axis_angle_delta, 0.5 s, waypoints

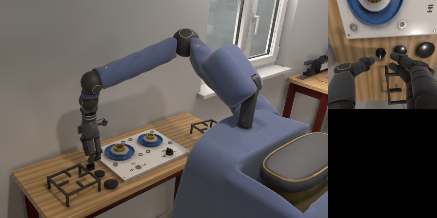R 737 98 57, 1 1 -100, -99 10 -1, 37, tips 0 -31 176, 15 29 178, -15 29 178. Base. Camera -396 716 871, 67 -62 -41, -66 -75 6

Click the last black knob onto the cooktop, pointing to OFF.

position: 0.6 -0.4 -4.3; rotation: 0.05 0.03 -1.00 1.5; gripper: 3.7; thumb: 0.0 0.0 0.0; index: 0.0 0.1 -0.1; middle: 0.0 -0.1 0.0
base: 0.0 0.0 0.0
